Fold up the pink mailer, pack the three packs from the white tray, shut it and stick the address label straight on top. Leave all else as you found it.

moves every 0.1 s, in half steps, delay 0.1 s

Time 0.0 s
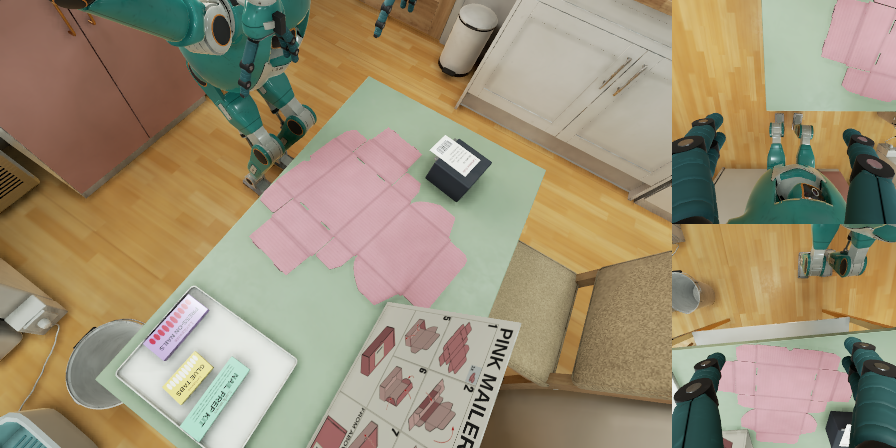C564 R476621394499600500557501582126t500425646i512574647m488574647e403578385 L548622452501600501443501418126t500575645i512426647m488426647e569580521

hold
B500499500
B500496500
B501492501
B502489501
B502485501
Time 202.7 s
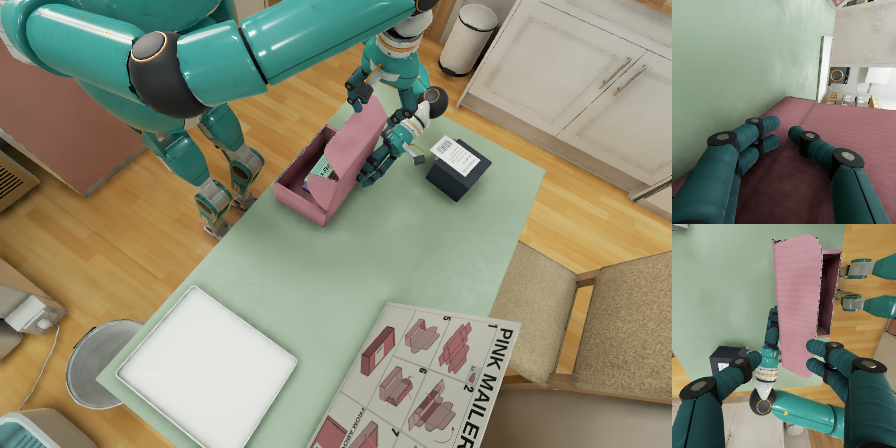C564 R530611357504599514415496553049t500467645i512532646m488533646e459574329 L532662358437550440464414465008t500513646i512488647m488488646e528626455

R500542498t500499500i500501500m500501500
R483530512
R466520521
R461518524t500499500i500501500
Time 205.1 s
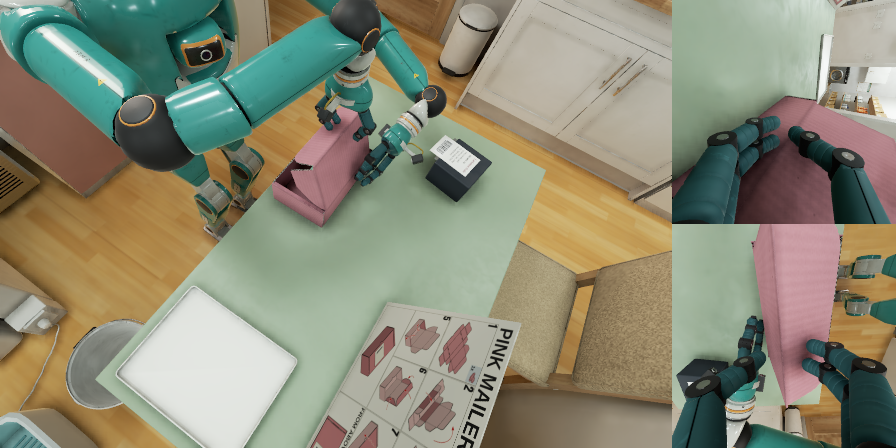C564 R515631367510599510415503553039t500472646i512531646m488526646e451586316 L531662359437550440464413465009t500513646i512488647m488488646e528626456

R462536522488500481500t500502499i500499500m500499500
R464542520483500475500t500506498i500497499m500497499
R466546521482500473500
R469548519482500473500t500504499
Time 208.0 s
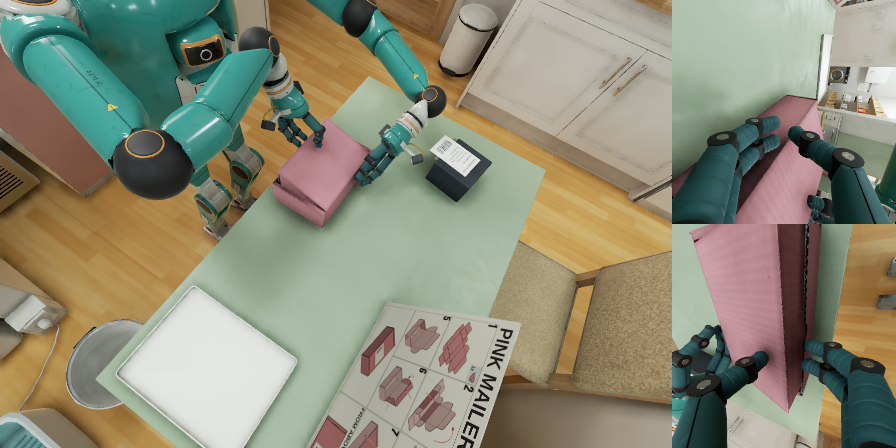C564 R498654377536593494420535550041t500473644i512532646m488529646e447595312 L531662359437550441464414465008t500513646i512488647m488488647e527626456

R498502501518500529500t500491501
R500506500517500531500t500493500
R502508500520500529500t500495500
R502512500518500527500
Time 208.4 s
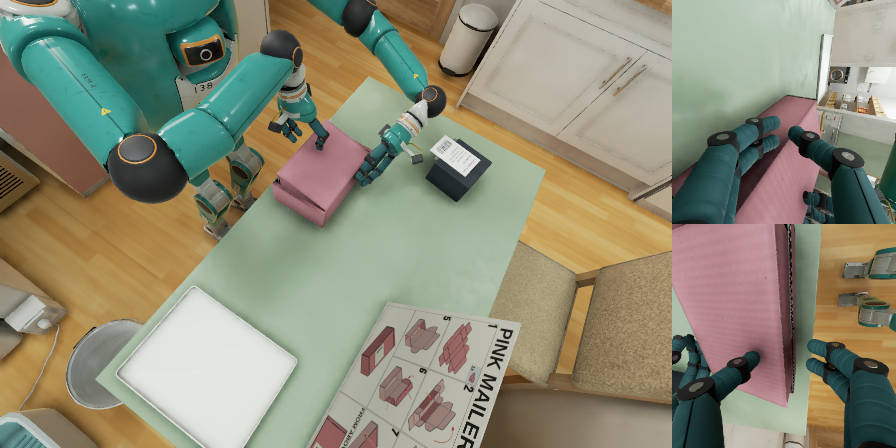C564 R497654377518598505416513553052t500464645i512533646m488532646e447596312 L531662359437550441464414465009t500513646i512488647m488488646e527626456

R500516500517500525500t500499501
R500520500513500522500t500501501
R500520500510500517500t500502501
R500514500t500504500
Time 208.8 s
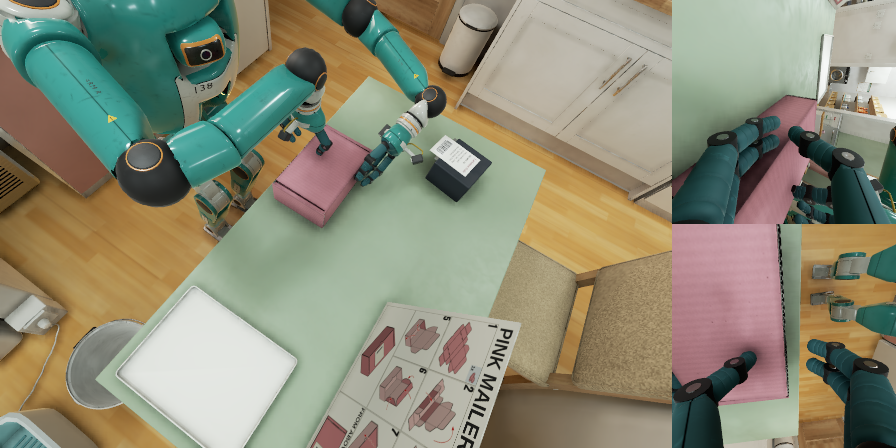C564 R497657378499599517416490553055t500461646i512533646m488532646e447600312 L531662359437550441464414465009t500513646i512488647m488488646e527626456

R498510501
Rt500504500
Rt500504500
Rt500505500
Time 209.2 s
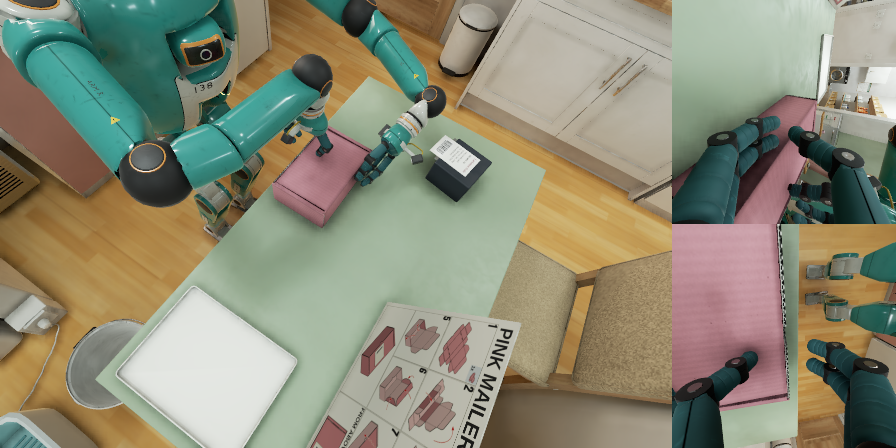C564 R497658377497598519416488553053t500462645i512533646m488532646e447601313 L531662359437550441464414465009t500513646i512488647m488487647e527626456

Rt500506500
L502498499m500500501
Rt500506500 L512496493
L524490487500498500500t500504500i500496500m500497500
Rt500505500 L529468501500486500500t500511500i500489500m500490500
R496506501t500505500 L526446519502474500500
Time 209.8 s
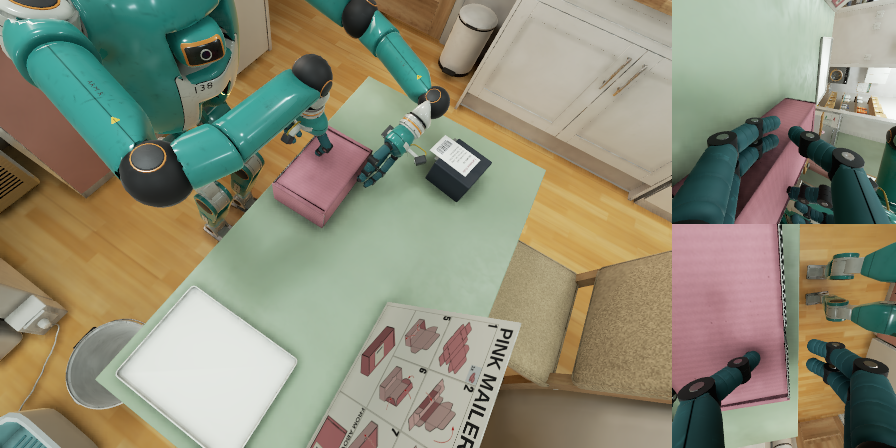C564 R497658377497598519416488553051t500465645i512533646m488532646e447601313 L535660357438550439465413465012t500515646i512486647m488486647e528624455

R495488503 L526442535502464499500m500493500
R496468501500496502500t500506500i500496500m500496500 L525450539502458500500e517478607
R500458490497484495500t500506500 L530466544502450500500
R499466477497468489500i500496500m500495500 L533480549504444501500
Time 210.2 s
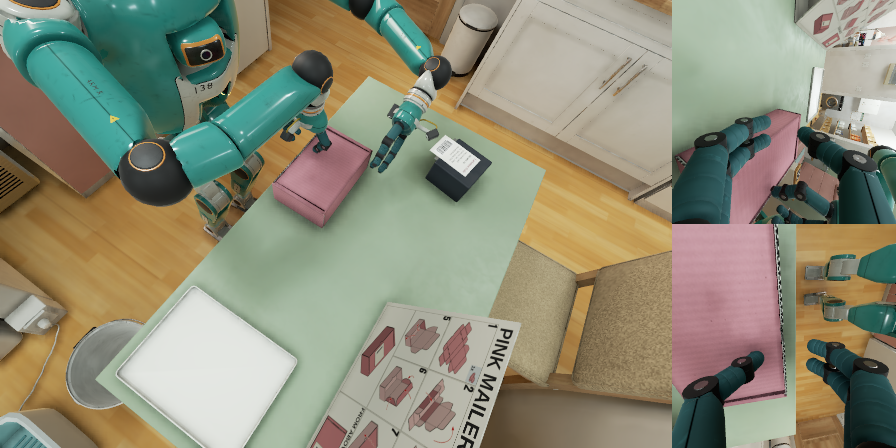C564 R496654377496598518414488550044t500471645i512532646m488531646e447598312 L541649364458552425476414454030t500524646i512477647m488478647e532619477

R500472467495452480500i500496500m500496500 L533486551504440501500
R499476461492444475500i500496500m500496500 L531486549502440500500
R499482461493446478500i500496500e469480474 L526488543502446500500
R500486465493452480500t500502499i500499500m500499500 L524488539501454502500
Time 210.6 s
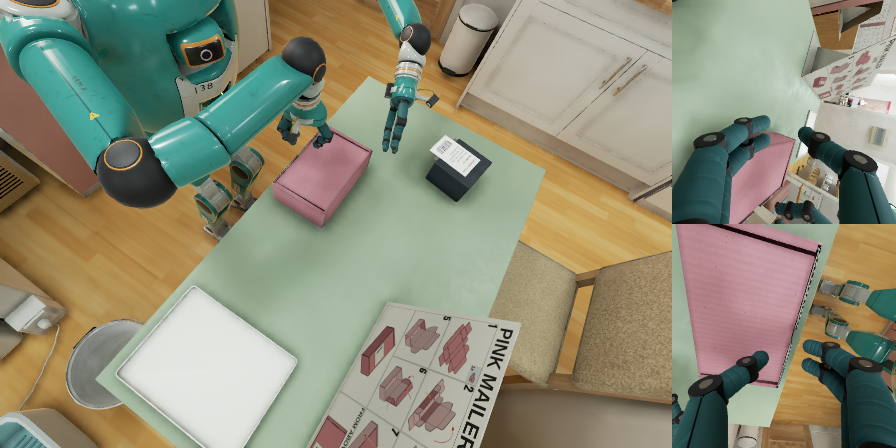C564 R497648371504599514402501522036t500474645i512528646m488527646e443595309 L548646373490554416495416446030t500524646i512477647m488477647e531611493

R500486467493452480500t500499500i500499500m500499500 L525494539501456502500e489476538
R498486465493450480500t500502500i500499500m500499500 L536506548504452501500e482510539
R499490463493448480500t500505499i500496499m500496499 L544516556504448501500
R499496461493444478500t500509498i500494499m500494499 L551522560504444501500
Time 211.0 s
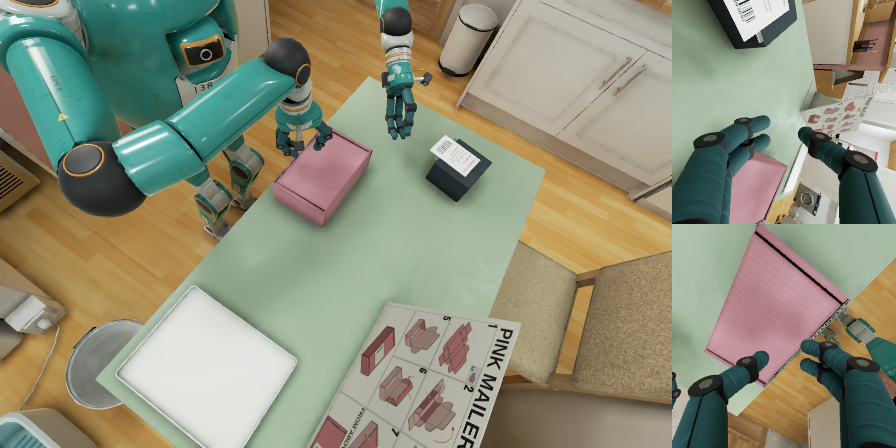C564 R497645363515598513403516485034t500475645i512526646m488525646e436592303 L555645383519555419514417447030t500524646i512477647m488477647e529605503

R500498457492440473500t500498501i500499501m500500501 L555520563502442500500
R499500454492438473500t500495501m500502501 L556520565502440500500
R498500456492438475500 L553520560502442499500e491532504
R500502457492438475500i500501500 L532512537502464499500e497518497
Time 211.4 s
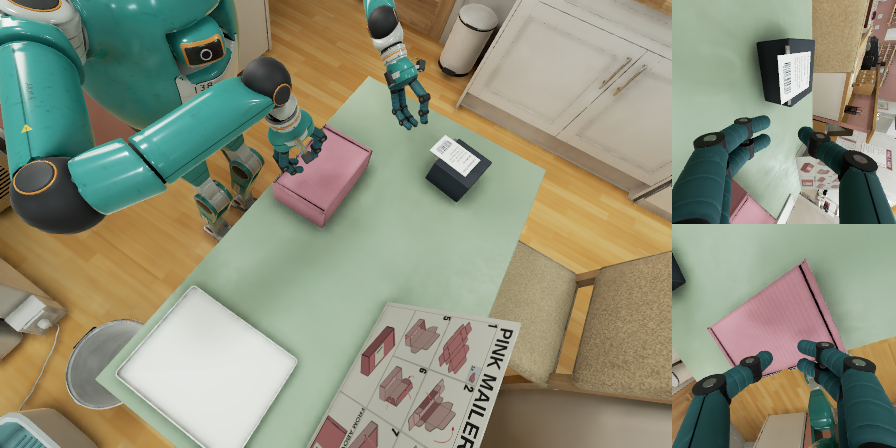C564 R497644354526595516423531444029t500477645i512523647m488523647e424593297 L567650397550557435536418456030t500524646i512477647m488477647e525613508

R502502459492442475500 L513506513502486500500
R500500473494464484500
R498500491498486493500
R500500500 L500500500
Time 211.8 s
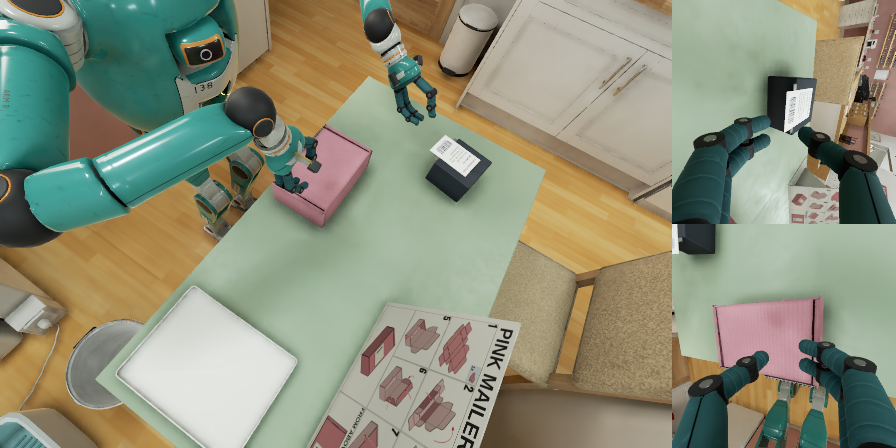C564 R497644347534591523455537418033t500474645i512524647m488524647e414595294 L572651402560557445542418461030t500524646i512477647m488477647e524615508

hold
hold
hold
R498500501
R497498503
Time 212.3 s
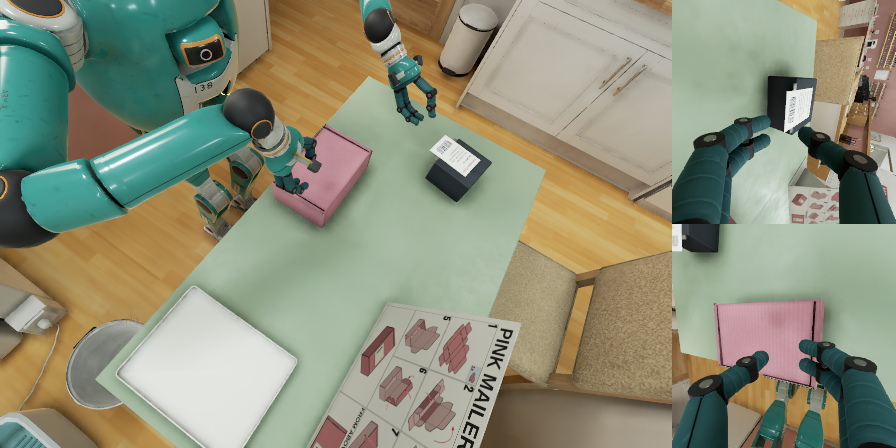C564 R497644347534591523457537418033t500474645i512524647m488524647e414595294 L572651402560557445542418461030t500524646i512477647m488477647e524615508

R498498501
hold
hold
L503504497
L515524487
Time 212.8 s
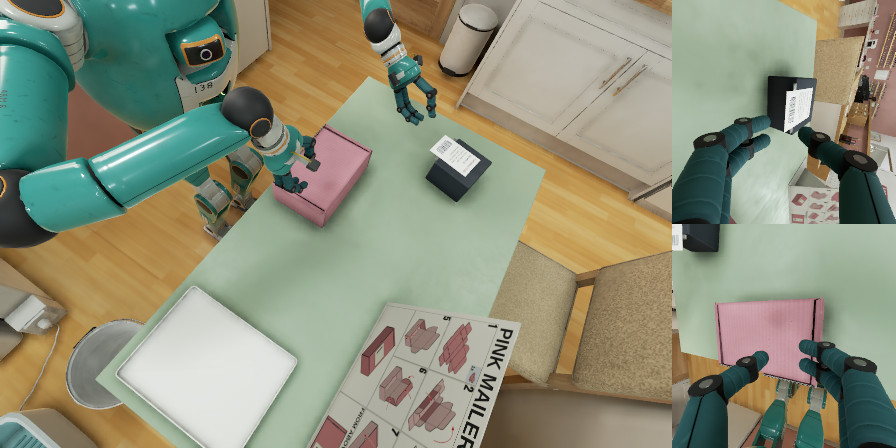C564 R496644347534591523457537418033t500474645i512524647m488524647e414594293 L572651402560557445542418461030t500524646i512477647m488477647e524615508

L529542474
L534538469500502500500
L532524469
L529512472
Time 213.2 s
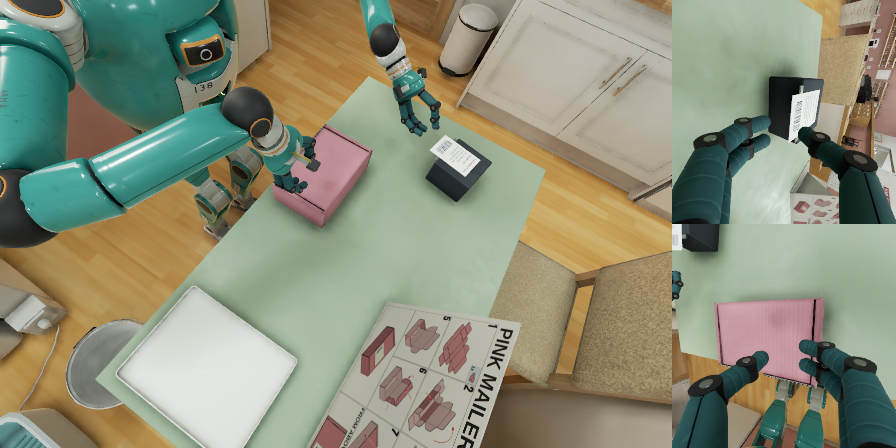C564 R496644347534591523457537418033t500474645i512524647m488524647e414594293 L578658396560558444542418461030t500524646i512477647m488477647e526621501

L524508477
L521504480
L519504482
L511502488
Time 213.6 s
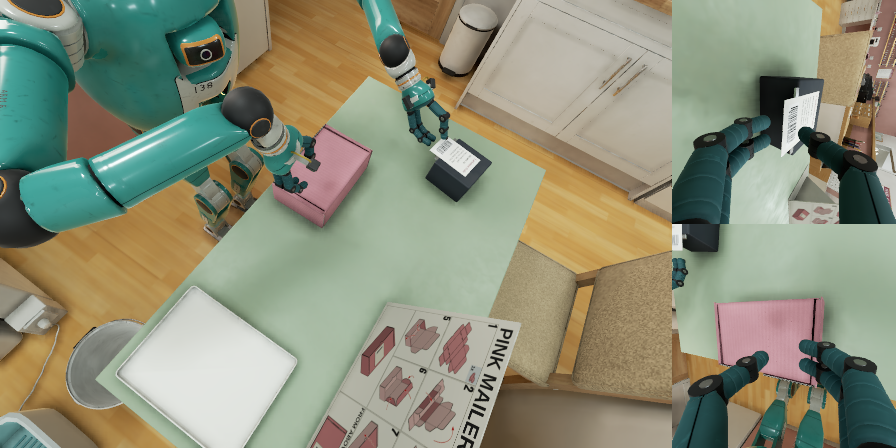C564 R496644347534591523457537418033t500474645i512524647m488524647e414594293 L583660392560558444542418461030t500524646i512477647m488477647e527622496

hold
hold
Lt500495500i500505500m500505500
Lt500487500i500513500m500512500
Lt500492500i500506500m500506500
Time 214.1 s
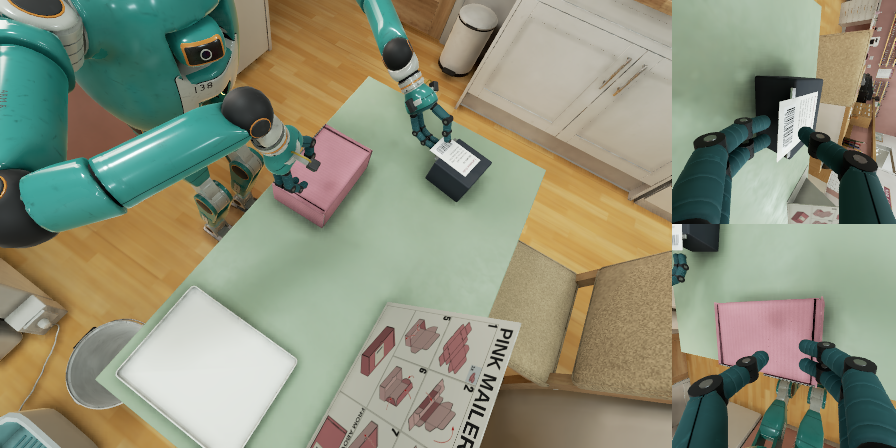C564 R496644347534591523457537418033t500474645i512524647m488524647e414594293 L584660390560557444542418461029t500524646i512478647m488478647e527623495

Lt500493498i500507498m500507498
Lt500497499i500505499m500505499
Lt500493498i500507498m500506498
Lt500486494i500511496m500511496
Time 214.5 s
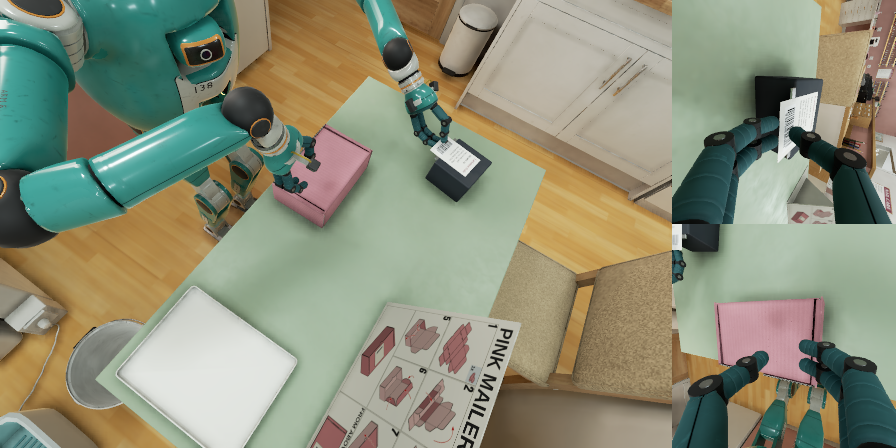C564 R496644347534591523457537418033t500474645i512524647m488524647e414594294 L584660390560557444542418461009t500513645i512487646m488487646e527623495

Lt500499501i500501501m500501501
Lt500499500i500501500m500501500
Lt500496499i500504499m500504499
hold
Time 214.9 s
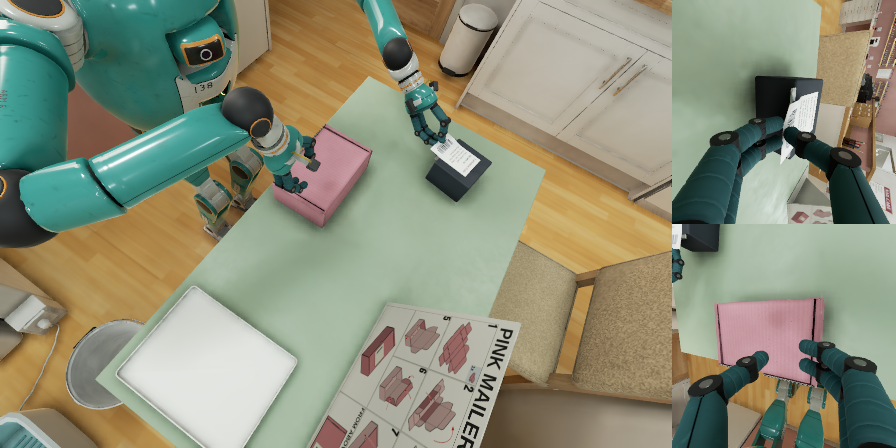C564 R496644347534591523457537418033t500474645i512524647m488524647e414594294 L584660390560557444542418461000t500508644i512491646m488492646e527623495

Lt500496499i500504499m500504499
Lt500498500i500501500m500502500
L500498500t500501500i500500501m500501500
L495490505t500501500i500499500m500500501e502488507
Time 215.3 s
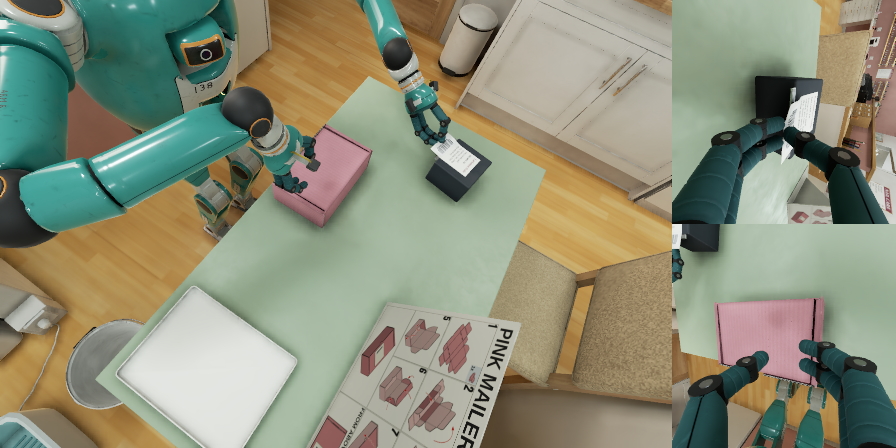C564 R496644347534591523457537418033t500474645i512524647m488524647e414594294 L584660391560557444542418461000t500508644i512492646m488492646e527623495

L489478512t500502500e503482515
L479468520m500499500e500478525
L473462524t500502501i500499500e499474531
L471452528t500502501i500498501m500497500
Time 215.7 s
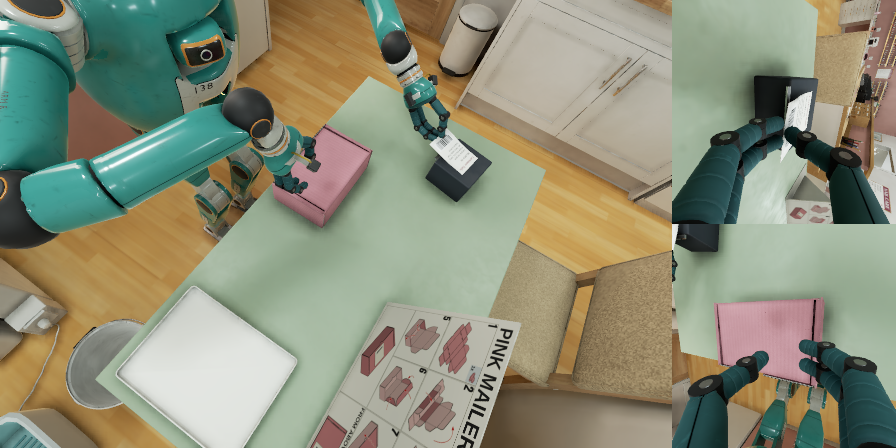C564 R496644347534591523457537418033t500474645i512524647m488524647e414595293 L581654393560557444542418461001t500510644i512492646m488492646e527618500

L466444529
L468432523500498500500
L466428512500496500500m500498500
L444450493500490500500
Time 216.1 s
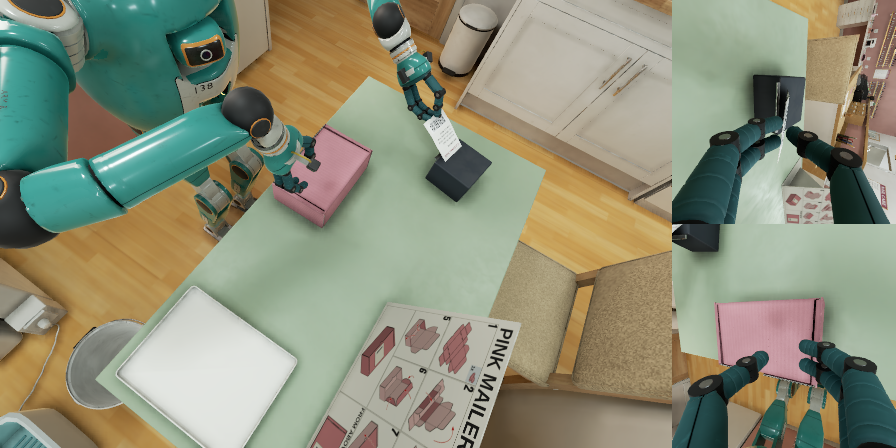C564 R496644347534591523457537418033t500474645i512524647m488524647e414595293 L575643399560557445542418461004t500511645i512490647m488490646e527612505

L421478477502482500500e515512456
L409488470500478500500e518526432
R499500498t500504500i500496500m500496500 L407488469500480500500m500501500e517530420
R492502490502500500500t500505500i500495500m500495500 L405496467500486502500e514534415
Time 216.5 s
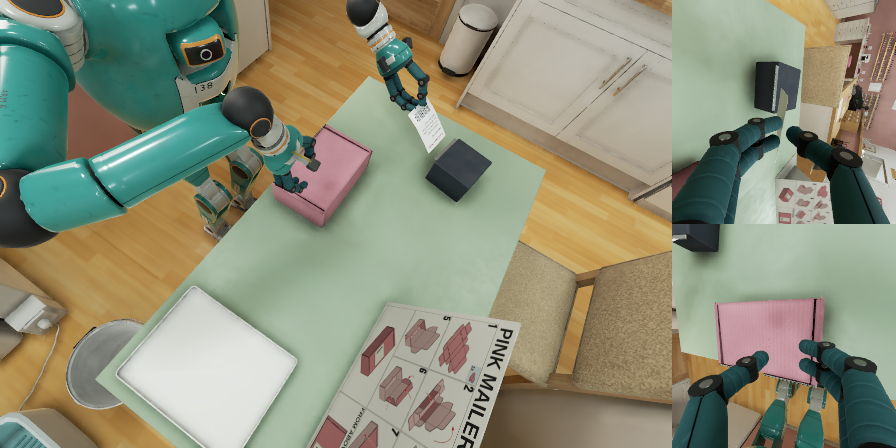C564 R496644347534591523457537418033t500474645i512524647m488524647e414595293 L557636395567557453547418467005t500511645i512490647m488488646e530615493

R488500483504500499500i500495500m500495500 L408498465500492500500m500501501e509530412
R485502478505500497500i500498500m500498500 L408502463e507512413
R483502475t500509497i500493498m500493498 L408502463e511482412
R483502475503500497500t500503499i500498499m500497499 L408502463m500501500e512462406
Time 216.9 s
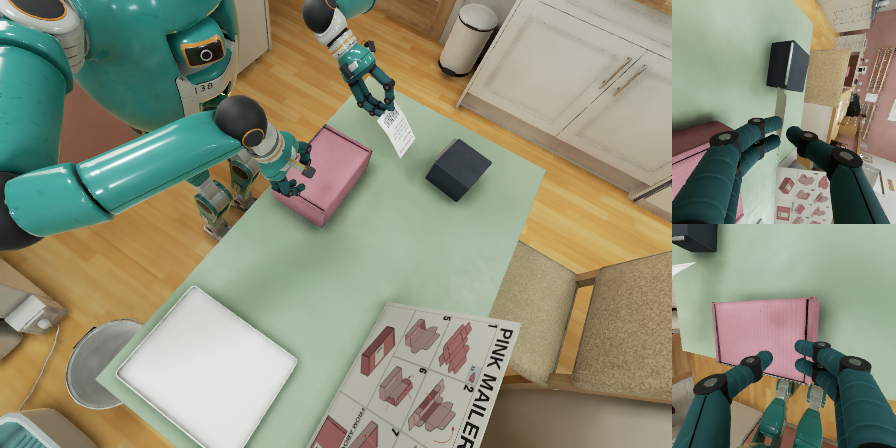C564 R494644344535590525457539419023t500479645i512520647m488519647e409595292 L539635388570557456548418470005t500511645i512490647m488489647e532618479

R485504478t500508497i500493498m500493498 L410504464501500502500e508456401
R491500486502500499500t500497502i500502501m500502501 L425504463e500454405
L440508461m500501499e494458416
L450510461e488460421
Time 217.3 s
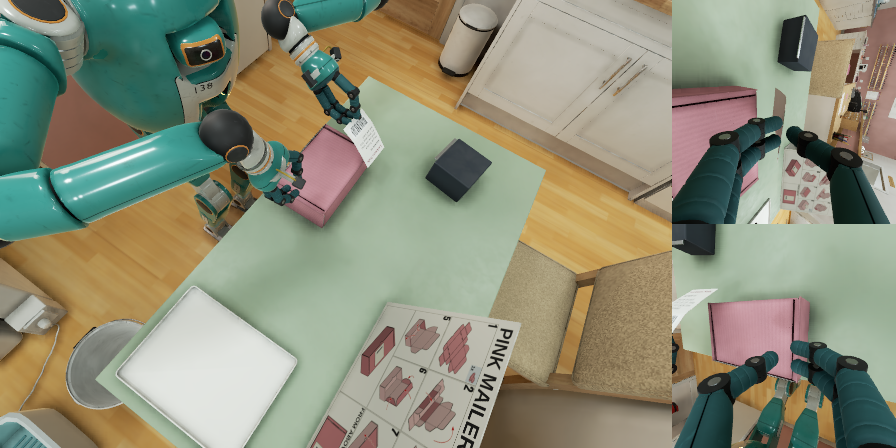C564 R491645339536589527458542419014t500484644i512516646m488515646e403594291 L519636379569557456548418470004t500511645i512490647m488490647e533608454

L454506462e485458424
L452508462e481460427
L452506460e474458428
L452506460m500499500e470454429
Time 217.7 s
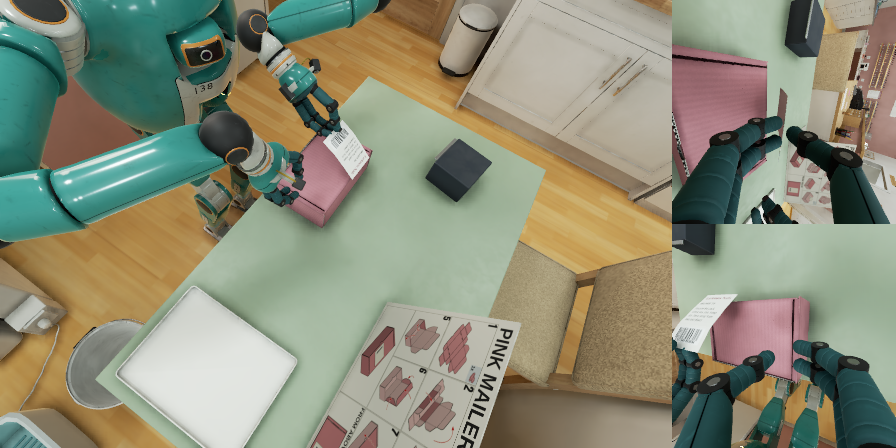C564 R491645339536589527458541419020t500481646i512518646m488518646e403594291 L509637371570557456548418470004t500511645i512490647m488491646e528598438

L455508464e468460437
L473504477e478474462
L490502491
hold
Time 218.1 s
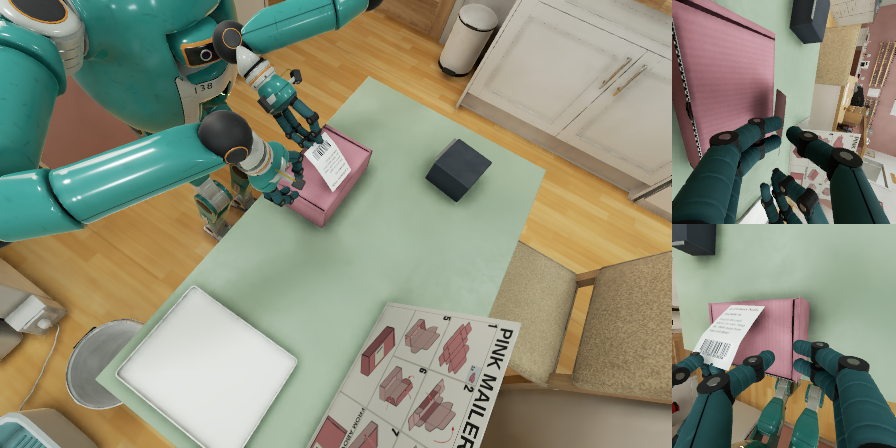C564 R491644339536589527458541419020t500481646i512518646m488518646e403594291 L501638365570557456548418470004t500511645i512490647m488490646e524593429

hold
L497504495500492500500e490490483
L492510492500486500500e477482468
L487520495500490500500e478482470
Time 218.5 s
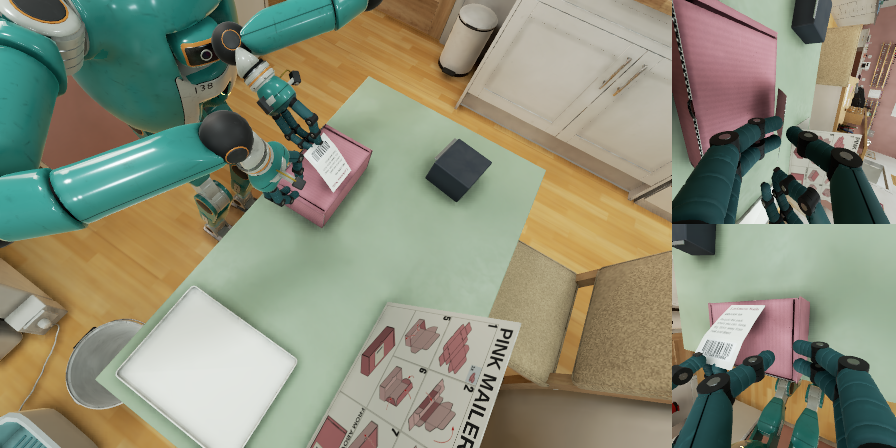C564 R491645340536589527458541419020t500481646i512518646m488518646e403594291 L501639364571557459550418472004t500511645i512490647m488490646e521591425

L487530503e483484477
L486536509e484488480
L483532510e482488479
L481534510e481488477
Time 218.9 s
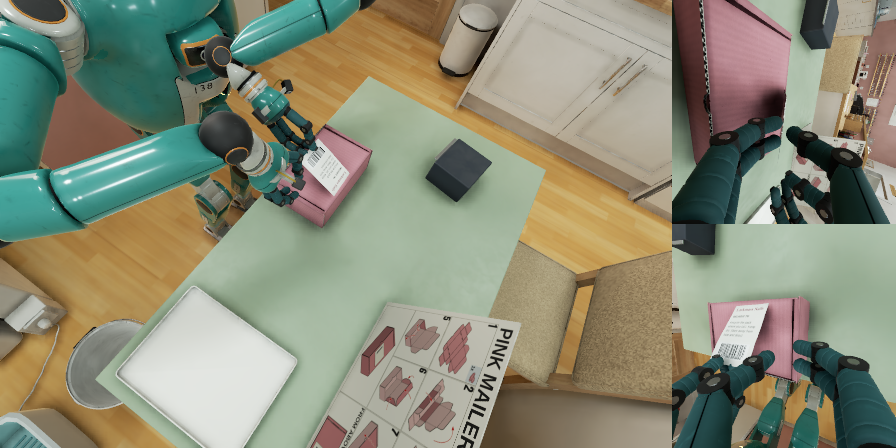C564 R491645340536589527458541419020t500481646i512518646m488518646e403594291 L498646365572557461550418473004t500511645i512490647m488490646e518588420

L484536508e479490476
L488534507m500500501e479490478
L491530504e480488481
L495520503e487494487
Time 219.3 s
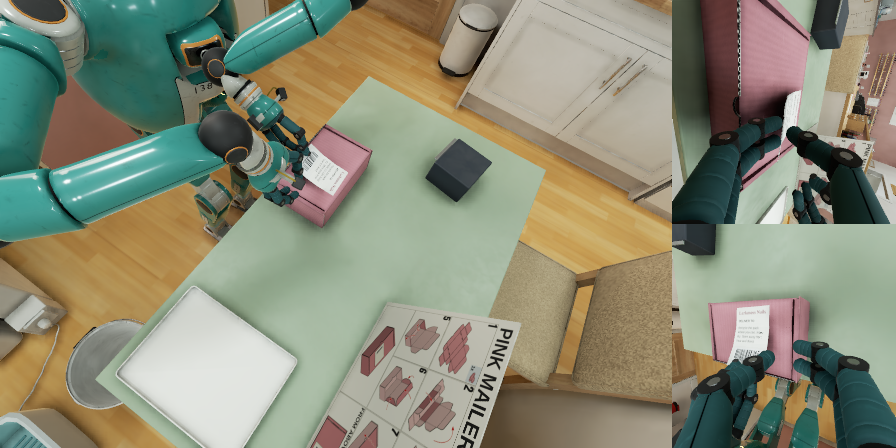C564 R491644339536589527458541419020t500481646i512518646m488518646e403594291 L495653367572557461550418473004t500511645i512490647m488489647e513586415

hold
hold
hold
Lm500500499
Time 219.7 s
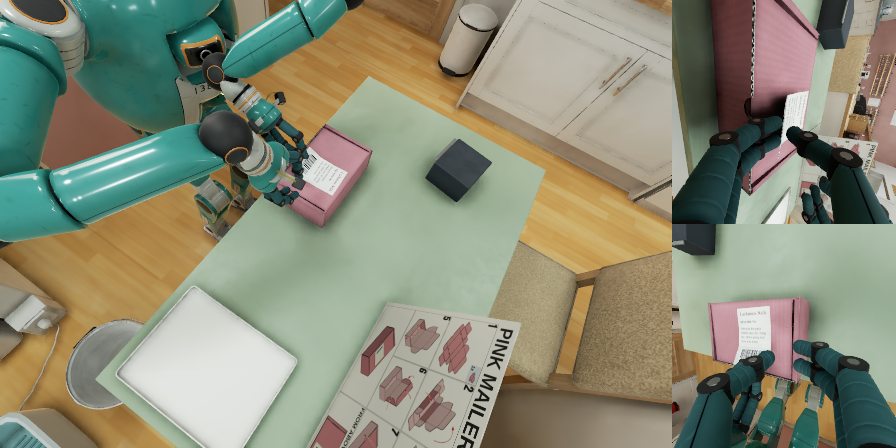C564 R491645339536589527458541419020t500481646i512518646m488518646e403594291 L494655367572557461550418473004t500511645i512490647m488490647e513585415

hold
hold
L501500502500502500500
L502500507500506500500
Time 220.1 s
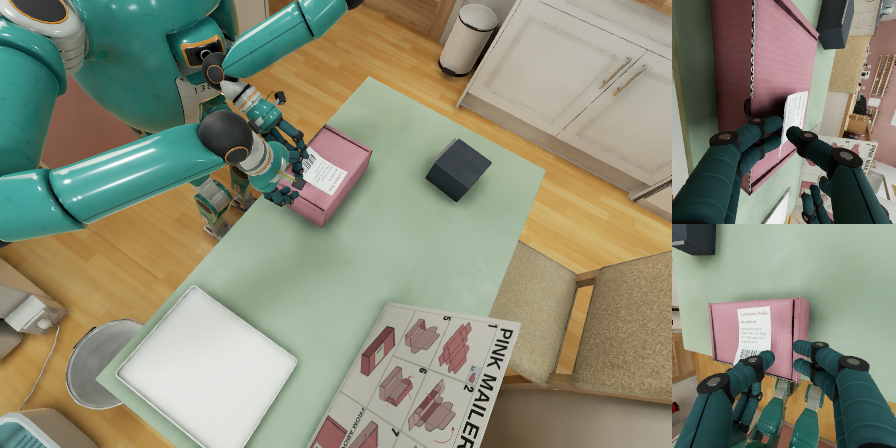C564 R491645339536589527458541419020t500481646i512518646m488518646e403594291 L494655367572557461550418473004t500511645i512490647m488490646e513585415

hold
hold
hold
R519504513491500512500t500496500i500504500m500504500
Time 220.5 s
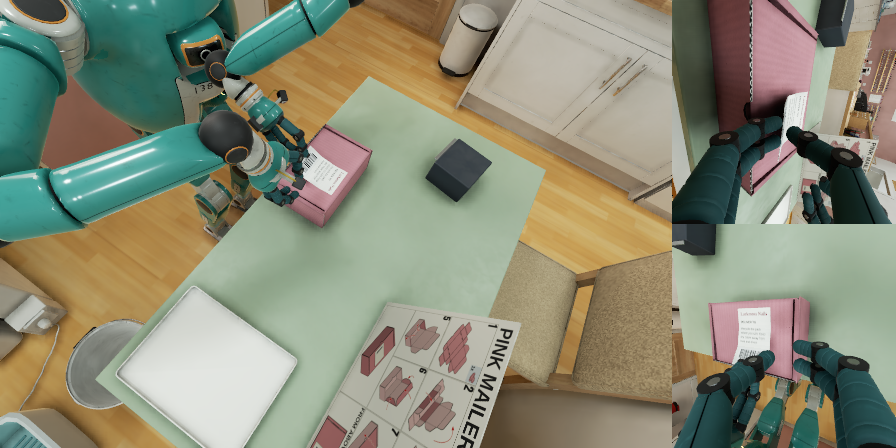C564 R491645340536589527458541419020t500481646i512518646m488518646e403594291 L495655368571557459550418472004t500511645i512490647m488490646e514585416

R536508523484500523500t500493500i500507500m500507500
R530506520486502517500i500506500
R511502507494502507500
R498498500
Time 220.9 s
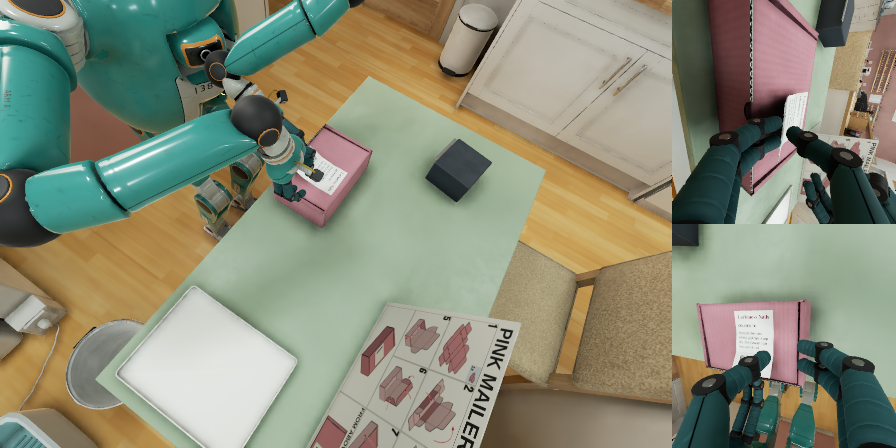C564 R497646343526595519453530417032t500475646i512524646m488524646e416594294 L495655368571557459550418472004t500511645i512490647m488490646e514585416

hold
hold
hold
hold
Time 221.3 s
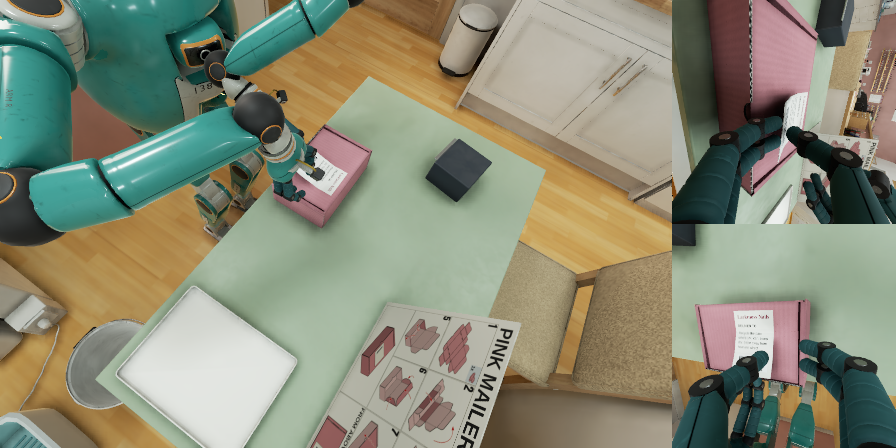C564 R496646343526595519453530417033t500474646i512525647m488525646e416594294 L495655368571557459550418472004t500511645i512490647m488490646e514585416

hold
hold
Lm500500501
R503502503498500501500
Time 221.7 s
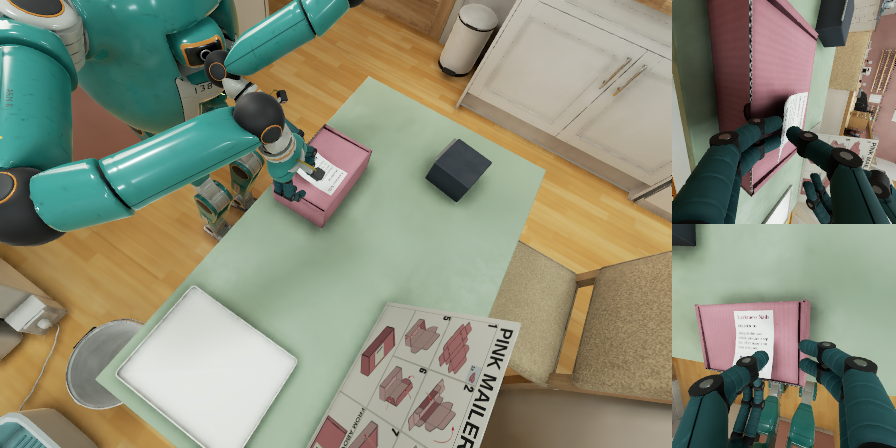C564 R496646343526595519453530417033t500474646i512525647m488525646e416594294 L495655368571557459550418472004t500511645i512490647m488490646e514585416

R521506513491500512500
R539508526484502523500
R549508535481502528500
R547510536479502528500
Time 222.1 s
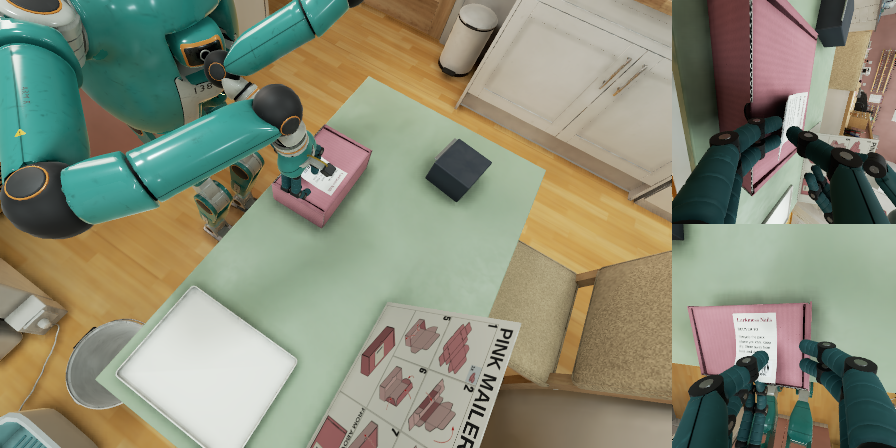C564 R500647345518598513451520415033t500474646i512525647m488525646e427594298 L494655368571557459550418472004t500511645i512490647m488490647e514585416

R542516537480502524500 Lm500500499
R537520534486502517500
R528528529492500508500
R519532525
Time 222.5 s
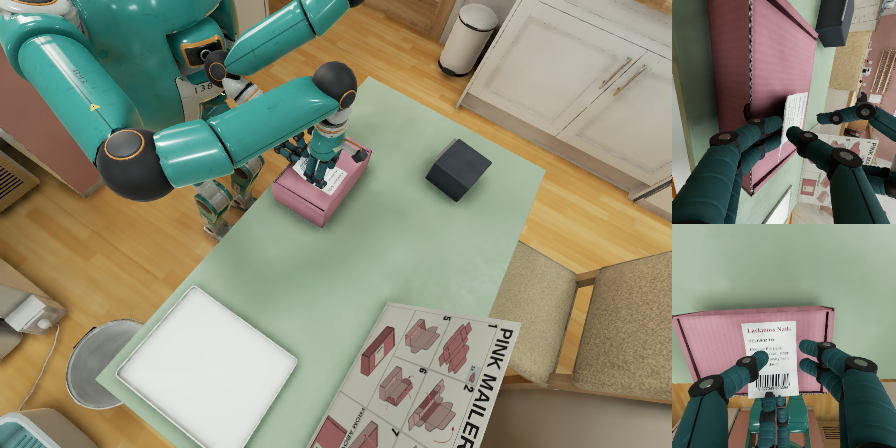C564 R509650352500600500448500415033t500474646i512525647m488525646e447593312 L495655368571557459550418472004t500511645i512490647m488490647e514585416

R509532514500500500500
R503530505
R500530500
R498528500
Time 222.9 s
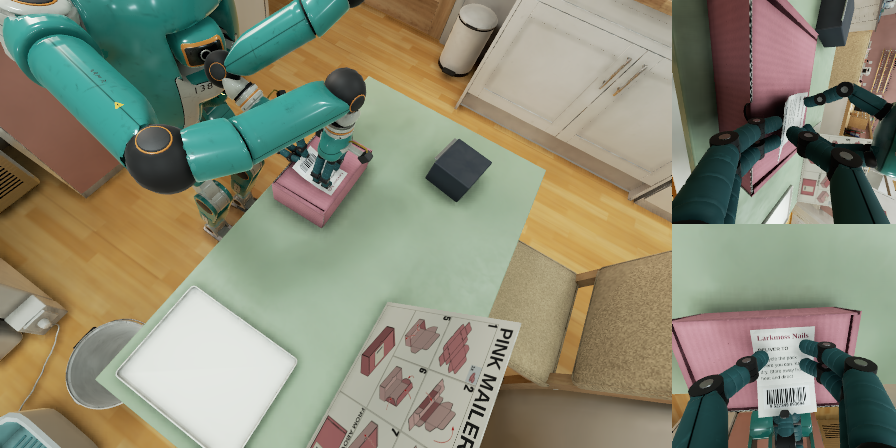C564 R512658356498600499448498415033t500474646i512525647m488525646e451597315 L495655368571557459550418472004t500511645i512490647m488490646e514585416

R499520498
Lm500501500
hold
hold
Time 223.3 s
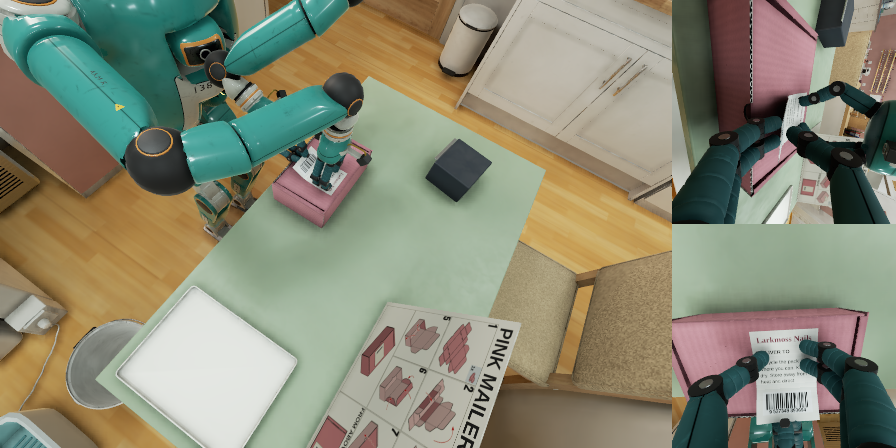C564 R512659356499600499448499415033t500475645i512525646m488525646e450597315 L495655368571557459550418472005t500511645i512490647m488489647e514585416

Rt500499501m500499501
Rt500502500i500499500m500499500 L502498499501502502500
R499518498t500505499i500496500m500496500 L505500497507502512500
Rt500506498i500495499m500495499 L505500497514504520500
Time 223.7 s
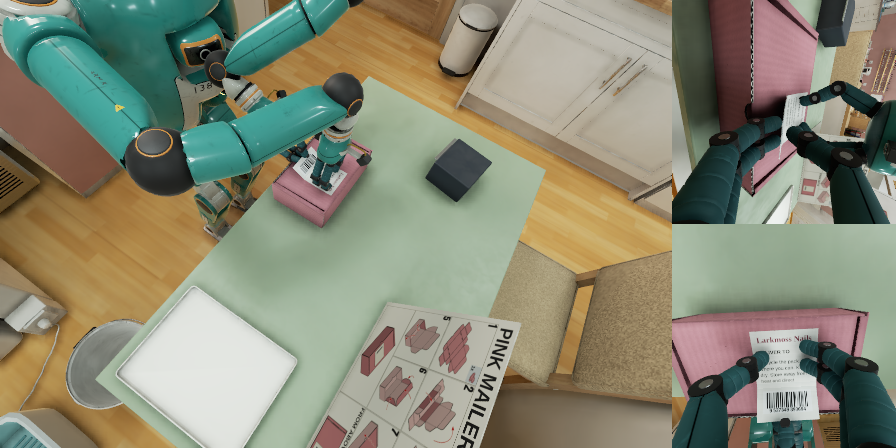C564 R512659356500600499448499415033t500475645i512525646m488525646e450597315 L495655368570559459551419470005t500511645i512490647m488489647e515584418

L507498496515504524500m500501499
L509498496514504526500t500504500i500496500m500496499
Rt500501500i500498500m500498500 L509494496513504522500t500506501i500494500m500494500
Rt500500501i500499501 L507490496510502517500t500504501i500496500m500495501
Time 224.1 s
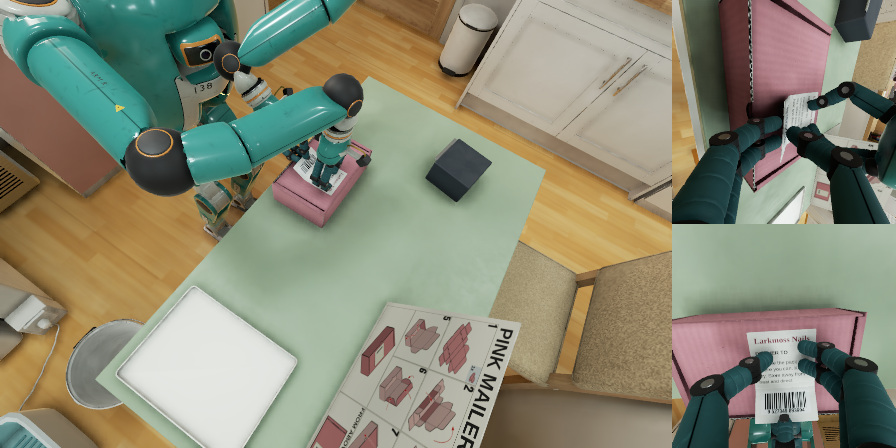C564 R511659355499600498448498415026t500480643i512523645m488523645e450597315 L495655367558573464562432462005t500512645i512489647m488490646e520582423

Rt500499501m500499501 L496490501508500516500t500505500i500495500m500494501e508484516
Rm500500501 L486496509510500517500
Rt500498502i500499501 L480498514510500517500m500497500
Rt500497502i500500501 L478498515510500517500
